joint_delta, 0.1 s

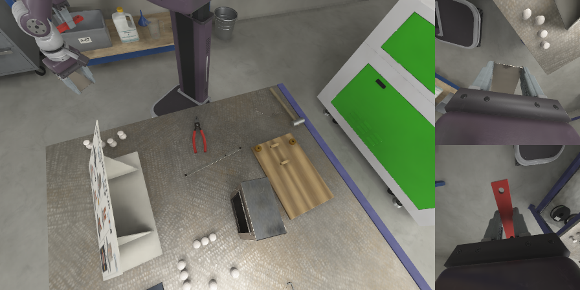R joints 20 27 40 107 -1 7 -24, 341 -292 218, -1 0 -100, -9 100 0, 25. L joints -17 54 24 64 0 39 -67, 525 44 215, -1 1 -100, 100 9 -1, 58. Torso joints 812. Base. Camera 673 694 755, -41 -19 -89, -57 81 9

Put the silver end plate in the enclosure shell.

R499497501503500498501475 L501497502503501497499490 B542471526
